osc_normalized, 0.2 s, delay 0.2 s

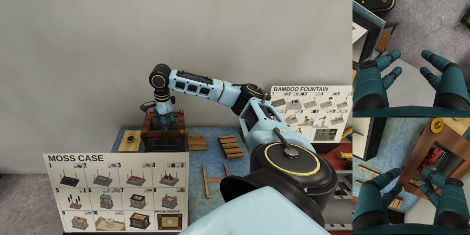R 468 -271 271, 1 0 -100, 99 -17 1, 35, tips 18 -26 131, 19 26 131, -19 26 131, -19 -26 131. L 441 389 300, 1 0 -100, 10 100 0, 36, tips 19 26 131, 19 -26 131, -19 -26 131, -19 26 131. Base. Head -39 44. Camera 113 -56 699, 56 -45 -70, -62 -78 0

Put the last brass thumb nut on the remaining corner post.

[0.027, 0.023, -0.006, -0.005, 0.006, 0.000, 0.36, 0.000, 0.000, 0.000, 0.000, 0.000, 0.000, 0.000, 0.000, 0.000, 0.000, 0.000, 0.000, 0.028, 0.024, -0.020, -0.005, 0.004, 0.000, 0.36, 0.000, 0.000, 0.000, 0.000, 0.000, 0.000, 0.000, 0.000, 0.000, 0.000, 0.000, 0.000, 0.170, 0.188, 0.144, 0.000, 0.000]
